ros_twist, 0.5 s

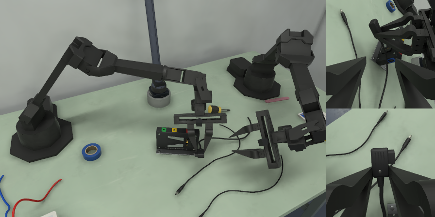R 380 -11 100, 53 -16 -83, -43 -90 -11, 18. L 424 71 137, -56 -64 -53, -74 9 67, 36. Camera 778 -288 646, -71 28 -64, 36 93 1

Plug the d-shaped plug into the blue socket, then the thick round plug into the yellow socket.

right_twist: {linear: {x: 0.017, y: 0.042, z: 0.028}, angular: {x: -0.13, y: -0.16, z: 0.58}}
right_gripper: {position: 0.008}
left_twist: {linear: {x: 0.031, y: -0.029, z: -0.009}, angular: {x: -0.02, y: 0.43, z: 0.42}}
left_gripper: {position: 0.036}
